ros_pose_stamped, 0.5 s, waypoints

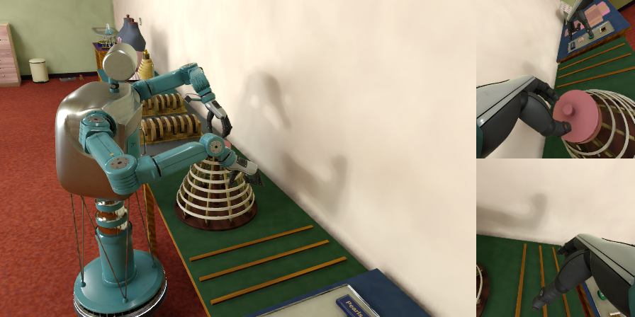R 618 -316 313, 8 31 -95, 99 -11 5, 70, tips 15 -12 123, 15 101 125, 6 43 74. L 494 20 369, -1 0 -100, -87 50 1, 52, tips 15 -13 124, 21 -80 126, 4 -81 126. Base. Camera 566 -1423 950, 1 90 -44, 100 0 4
right_pose: {position: {x: 0.6180, y: -0.3160, z: 0.3130}, orientation: {x: -0.732, y: -0.661, z: -0.135, w: 0.089}}
right_gripper: {position: 0.0698}
right_thumb: {thumb_x: 0.0153, thumb_y: -0.0125, thumb_z: 0.1229}
right_index: {index_x: 0.0154, index_y: 0.1014, index_z: 0.1251}
right_middle: {middle_x: 0.0059, middle_y: 0.0433, middle_z: 0.0743}
left_pose: {position: {x: 0.4940, y: 0.0196, z: 0.3686}, orientation: {x: 0.499, y: -0.866, z: -0.003, w: 0.007}}
left_gripper: {position: 0.0521}
left_thumb: {thumb_x: 0.0150, thumb_y: -0.0133, thumb_z: 0.1244}
left_index: {index_x: 0.0211, index_y: -0.0804, index_z: 0.1256}
left_middle: {middle_x: 0.0039, middle_y: -0.0806, middle_z: 0.1257}
base: {forward: 0.0000, left: 0.0000, turn_left: 0.000}

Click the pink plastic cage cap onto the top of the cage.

right_pose: {position: {x: 0.6183, y: -0.3159, z: 0.3125}, orientation: {x: -0.732, y: -0.661, z: -0.135, w: 0.088}}
right_gripper: {position: 0.0694}
right_thumb: {thumb_x: 0.0157, thumb_y: -0.0124, thumb_z: 0.1231}
right_index: {index_x: 0.0153, index_y: 0.1045, index_z: 0.1238}
right_middle: {middle_x: 0.0059, middle_y: 0.0440, middle_z: 0.0746}
left_pose: {position: {x: 0.4836, y: 0.1056, z: 0.3873}, orientation: {x: 0.499, y: -0.866, z: -0.002, w: 0.007}}
left_gripper: {position: 0.0960}
left_thumb: {thumb_x: 0.0149, thumb_y: 0.0193, thumb_z: 0.1190}
left_index: {index_x: 0.0212, index_y: -0.1140, index_z: 0.1192}
left_middle: {middle_x: 0.0038, middle_y: -0.1145, middle_z: 0.1204}
base: {forward: 0.0002, left: -0.0001, turn_left: 0.001}
